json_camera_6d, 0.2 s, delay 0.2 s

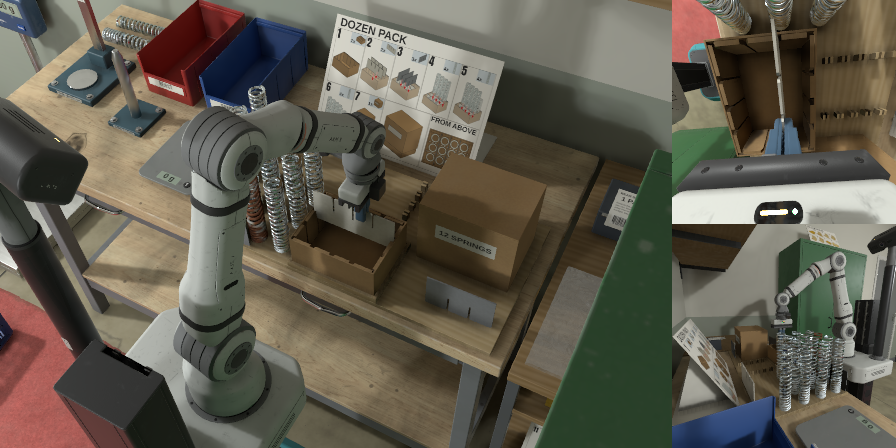R 54 -21 1522, 3 63 78, 49 -69 54, 2. Base. Camera 1300, -5 -64 -77
{"arm": {"position": [0.054, -0.021, 1.522], "rotation": [-0.872, -0.363, 0.328, 0.488, -0.687, 0.539], "gripper": 0.002}, "base": [0.000, 0.000, 0.000]}

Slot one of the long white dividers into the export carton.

{"arm": {"position": [0.055, 0.005, 1.554], "rotation": [-0.872, -0.353, 0.341, 0.488, -0.687, 0.538], "gripper": 0.000}, "base": [0.000, 0.000, 0.000]}
